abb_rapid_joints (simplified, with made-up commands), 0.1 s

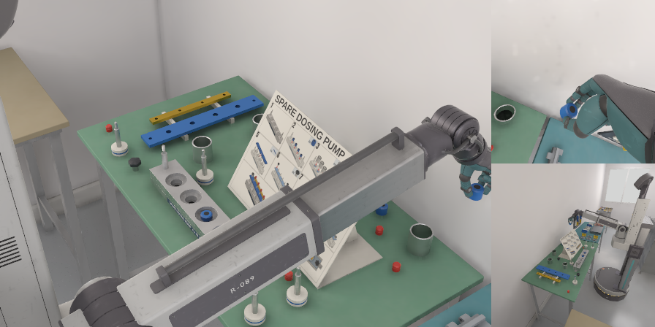R joints -2 101 211 -5 -64 8, 840 23 282, 1 0 -100, 99 -10 1, 21, tips 14 28 122, 25 65 123, 6 64 122, -8 29 64, -17 31 56. Torso joints 695. Base. Camera -100 -688 1220, 38 68 -63, 87 -49 -1
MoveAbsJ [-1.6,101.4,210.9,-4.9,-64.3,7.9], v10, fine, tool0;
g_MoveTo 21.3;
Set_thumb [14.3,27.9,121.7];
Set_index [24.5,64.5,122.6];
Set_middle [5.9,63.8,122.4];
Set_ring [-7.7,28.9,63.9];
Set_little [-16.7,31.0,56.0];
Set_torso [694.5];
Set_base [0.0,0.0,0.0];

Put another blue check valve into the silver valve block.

MoveAbsJ [-2.1,101.4,210.2,-6.6,-64.6,10.7], v80, fine, tool0;
g_MoveTo 6.1;
Set_thumb [16.7,50.2,113.6];
Set_index [21.4,49.1,117.8];
Set_middle [6.0,54.0,118.4];
Set_ring [-7.9,29.2,62.5];
Set_little [-16.8,31.1,56.2];
Set_base [0.1,-0.1,0.0];
